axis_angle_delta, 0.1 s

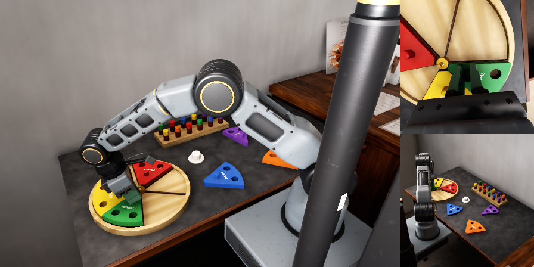R 365 380 53, -10 -30 -95, -99 15 5, 15. Base. Camera -251 493 621, 74 -41 -53, -50 -87 -3

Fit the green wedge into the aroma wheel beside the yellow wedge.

position: -0.1 0.2 -0.2; rotation: -0.51 -0.86 0.00 2.5; gripper: 0.0
base: 0.0 0.0 0.0
